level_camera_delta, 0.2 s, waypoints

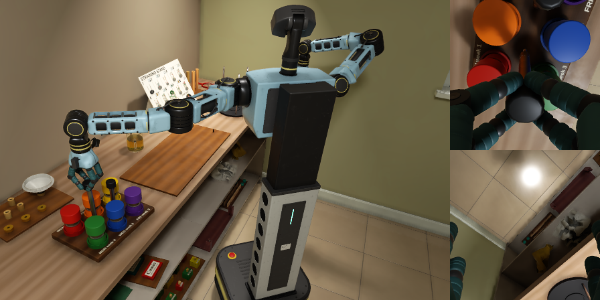R 416 642 1704, 0 100 0, -95 0 -30, 112, tips 19 -66 131, 19 66 131, -19 66 131, -19 -66 131. L -406 709 921, 1 100 1, 97 -1 -23, 0, tips 19 7 128, 19 -9 129, -19 -13 130, -19 12 130. Base. Camera 927, 3 51 86, 100 -6 0

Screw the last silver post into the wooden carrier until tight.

R500500500 L500530500499476500499t499493497i500515492m500517492r500481491 B500500500
